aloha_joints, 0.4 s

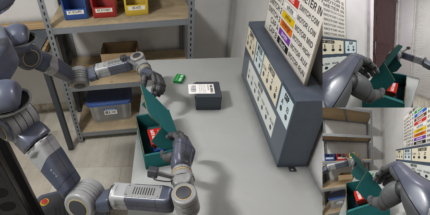R joints 48 50 -21 53 107 -107 -42, 498 -288 939, -18 84 -51, 63 49 59, 37, tips 15 20 124, 21 72 125, 4 73 125, -12 74 122, -27 76 109. L joints 30 47 -48 68 117 -72 -39, 521 9 938, -32 -80 -51, -54 59 -60, 38, tips 15 -20 124, 21 -73 125, 4 -73 125, -13 -74 122, -27 -76 109. Torso joints 486. Base. Camera 310 -941 1614, 21 77 -61, 95 -29 -4
[0.525, 0.823, -0.840, 1.188, 2.046, -1.257, -0.674, 0.39, 0.015, -0.020, 0.124, 0.021, -0.073, 0.125, 0.004, -0.073, 0.125, -0.013, -0.074, 0.122, -0.027, -0.076, 0.109, 0.840, 0.864, -0.372, 0.929, 1.863, -1.875, -0.724, 0.39, 0.015, 0.020, 0.124, 0.021, 0.072, 0.125, 0.004, 0.073, 0.125, -0.012, 0.074, 0.122, -0.027, 0.076, 0.109, 0.486, 0.000, 0.000, 0.000]

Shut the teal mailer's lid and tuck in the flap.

[0.793, 0.720, -0.927, 1.624, 1.794, -1.113, -0.441, 0.40, 0.015, -0.020, 0.124, 0.021, -0.073, 0.125, 0.004, -0.073, 0.125, -0.013, -0.075, 0.122, -0.027, -0.076, 0.109, 0.746, 0.996, -0.392, 0.865, 1.764, -1.683, -0.532, 0.39, 0.015, 0.021, 0.124, 0.021, 0.073, 0.125, 0.004, 0.073, 0.125, -0.012, 0.074, 0.122, -0.027, 0.076, 0.109, 0.486, 0.000, 0.000, 0.000]
